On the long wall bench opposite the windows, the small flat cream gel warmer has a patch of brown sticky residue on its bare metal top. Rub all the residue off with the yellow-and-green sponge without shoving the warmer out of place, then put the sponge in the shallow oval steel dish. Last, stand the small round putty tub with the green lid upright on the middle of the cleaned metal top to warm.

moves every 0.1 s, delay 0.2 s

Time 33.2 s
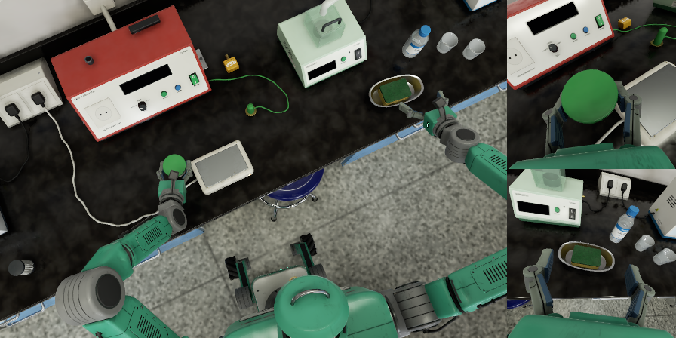C579 R631807365474556579595500531105e679735256 L448818314495555583600500506065e427718226

L553500505500505500500e535501519
L545508504500505500500e529508521
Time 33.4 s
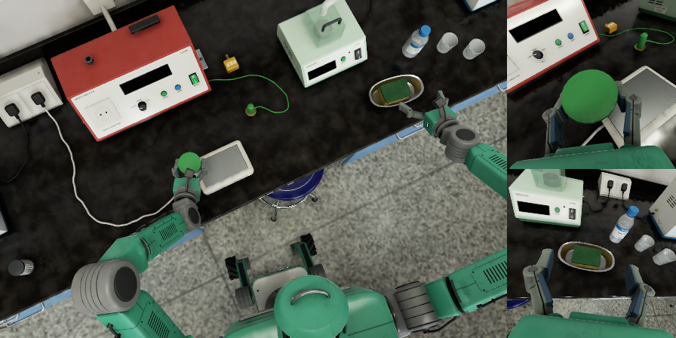C579 R631807365474556579595500531105e679735256 L460818316498554584600500502065e435716230

L535518504500505499500e520516523
L521520502e510519520
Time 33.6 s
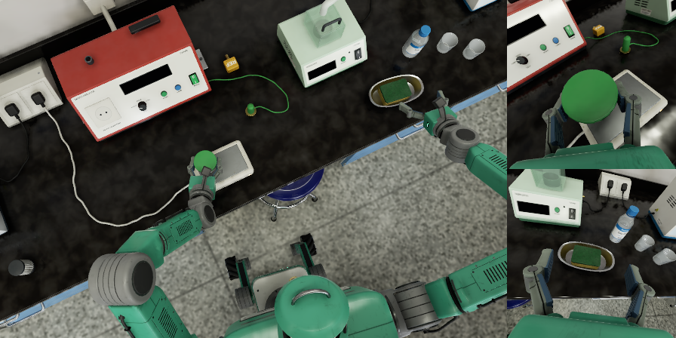C579 R631807365474556579595500531105e679735256 L471818317501555584600501498065e442716234

L510516500501502500500
L503512498
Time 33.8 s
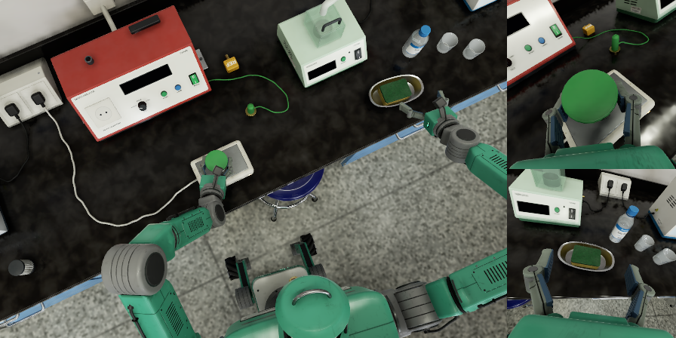C579 R631807365474556579595500531105e679735256 L478823319504555583600500495065e447719239

L500510498e495513509
L499506499e495509506
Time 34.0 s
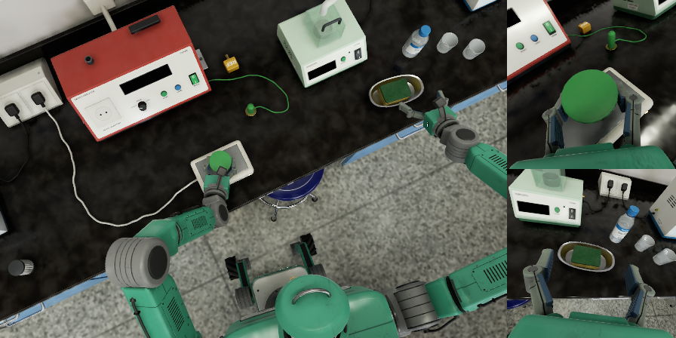C579 R630807365474556579595500531105e679735256 L480827319504555584600500494065e448722242

L499501499e498504503
hold
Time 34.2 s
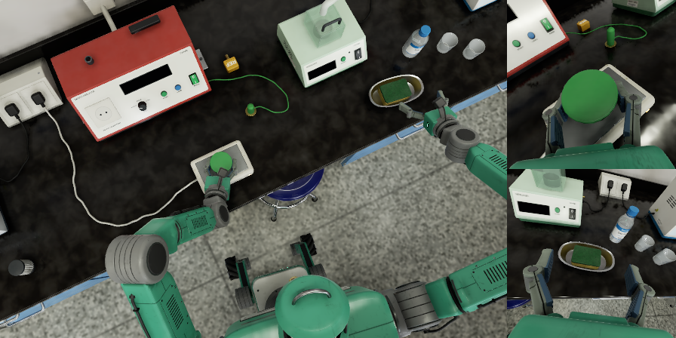C579 R630807365474556579595500531105e679735256 L480829319504555584600500494065e447725244

hold
hold
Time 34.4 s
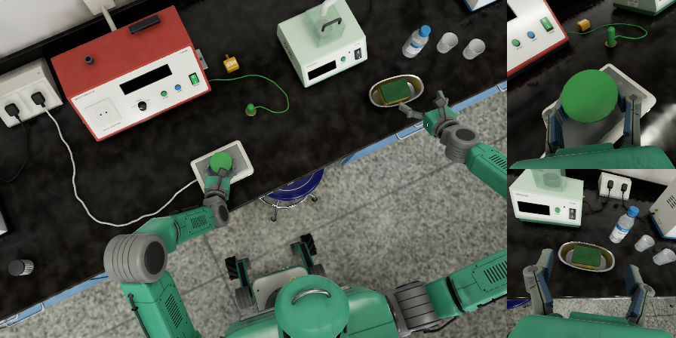C579 R630807365474556579595500531105e679735256 L480829319505554584600500494065e446726244

hold
hold
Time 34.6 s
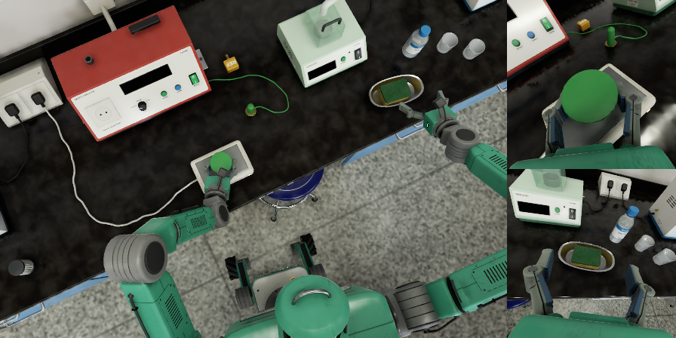C579 R630807365474556579595500531105e679735256 L480829319505554584600500494065e446726244

hold
hold
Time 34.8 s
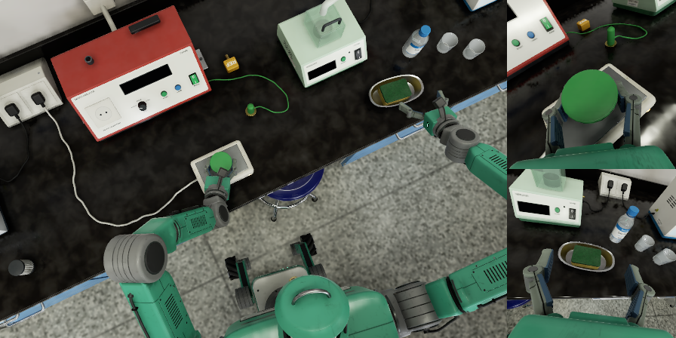C579 R630807365474556579595500531105e679735256 L480829319505554584600500494065e446726244

hold
L499499499500500500534
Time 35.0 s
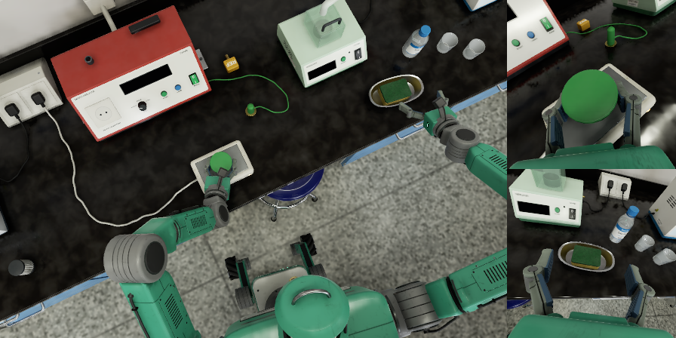C579 R630807365474556579595500531105e679735256 L480829319505554584600500494065e446726244

hold
hold
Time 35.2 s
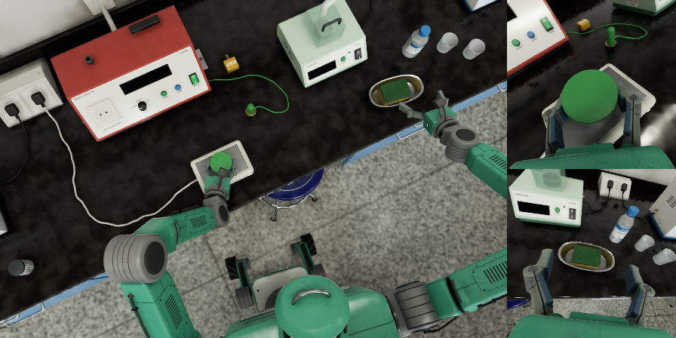C579 R631807365474556579595500531105e679735256 L480829319505555584600500494065e446726244

hold
hold
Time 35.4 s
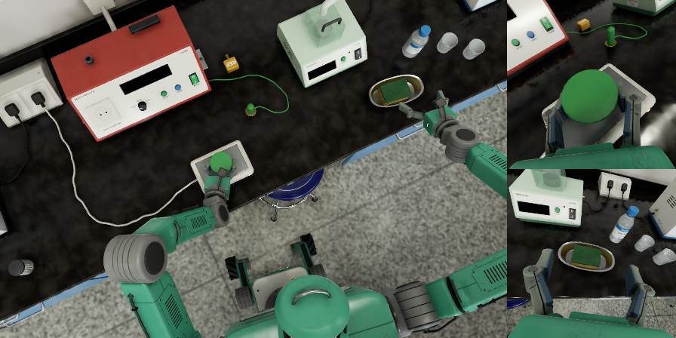C579 R631807365474556579595500531105e679735256 L480829319505555584600500494065e446726244

hold
hold
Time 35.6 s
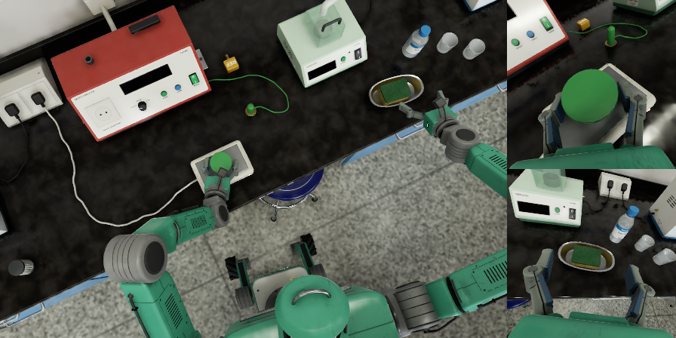C579 R631807365474556579595500531105e679735256 L480829319505555584600500494090e445726244

L500492496
L499481491
